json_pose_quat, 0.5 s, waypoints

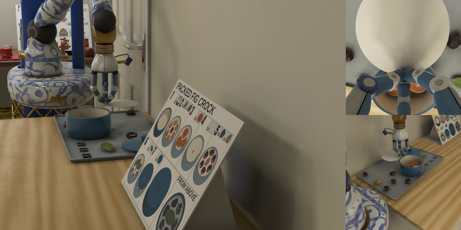R 520 163 916, 0 0 -100, 98 -19 0, 0, tips 0 -5 147, 6 4 147, -8 6 147. Base. Camera 2337 -142 1341, -93 27 -25, 28 96 1
{"arm": {"position": [0.520, 0.163, 0.916], "rotation": [0.001, 0.770, 0.638, -0.002], "gripper": 0.000, "thumb": [0.000, -0.005, 0.147], "index": [0.006, 0.004, 0.147], "middle": [-0.008, 0.006, 0.147]}, "base": [0.000, 0.000, 0.000]}

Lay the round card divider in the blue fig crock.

{"arm": {"position": [0.540, 0.118, 0.916], "rotation": [-0.002, 0.428, 0.904, -0.004], "thumb": [0.000, 0.005, 0.141], "index": [-0.005, -0.003, 0.139], "middle": [0.004, -0.003, 0.139]}}
